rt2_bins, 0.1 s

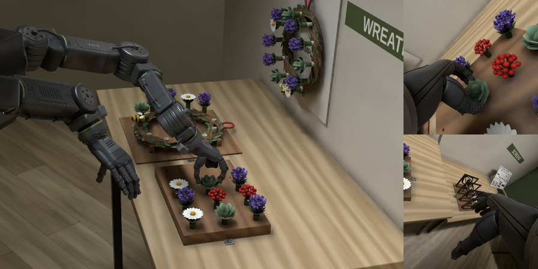R 499 -33 207, -1 0 -100, 100 -7 0, 81, tips 13 -10 103, 18 89 104, 3 90 105, -11 90 102, -24 88 86. L 550 342 47, 0 0 -100, -79 -61 0, 46, tips 12 -9 104, 20 -68 105, 5 -68 105, -8 -34 55, -18 -33 50. Base. Camera 1197 -1110 957, -38 82 -44, 90 43 3

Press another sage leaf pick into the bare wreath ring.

0 128 128 128 128 128 128 0 128 128 128 128 128 128 128 128 128 128 128 128 128 128 128 128 128 128 128 128 128 157 128 126 128 128 128 128 128 128 128 128 128 128 128 128 128 128 128 128
